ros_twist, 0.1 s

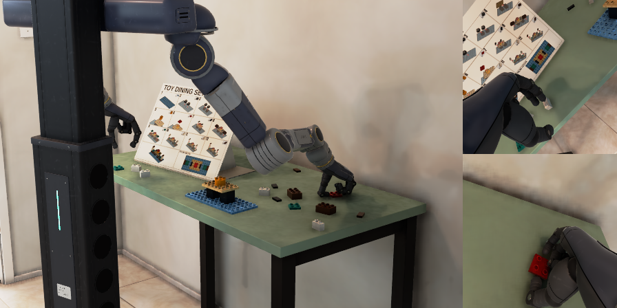R 600 -352 756, 11 14 -98, 78 -63 0, 26, tips 16 19 106, 16 75 108, 6 44 75, -10 40 66, -22 39 59. L 381 289 886, 0 0 -100, -82 57 0, 41, tips 15 -18 124, 24 -75 126, 7 -75 126, -10 -40 66, -21 -39 60. Base. Camera -1294 -1235 1413, 81 54 -24, 55 -83 -1

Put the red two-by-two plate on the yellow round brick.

right_twist: {linear: {x: 0.000, y: 0.000, z: 0.000}, angular: {x: 0.00, y: 0.00, z: 0.00}}
right_gripper: {position: 0.019}
right_thumb: {thumb_x: 0.000, thumb_y: 0.010, thumb_z: 0.000}
right_index: {index_x: -0.004, index_y: -0.013, index_z: 0.000}
right_middle: {middle_x: 0.000, middle_y: 0.000, middle_z: 0.000}
right_ring: {ring_x: 0.000, ring_y: 0.000, ring_z: 0.000}
right_little: {little_x: 0.000, little_y: 0.000, little_z: 0.000}
left_twist: {linear: {x: 0.000, y: 0.000, z: 0.000}, angular: {x: 0.00, y: 0.00, z: 0.00}}
left_gripper: {position: 0.042}
left_thumb: {thumb_x: 0.000, thumb_y: 0.000, thumb_z: 0.000}
left_index: {index_x: 0.000, index_y: 0.000, index_z: 0.000}
left_middle: {middle_x: 0.000, middle_y: 0.000, middle_z: 0.000}
left_ring: {ring_x: 0.000, ring_y: 0.000, ring_z: 0.000}
left_little: {little_x: 0.000, little_y: 0.000, little_z: 0.000}
cmd_vel: {linear: {x: 0.000, y: 0.000}, angular: {z: 0.00}}
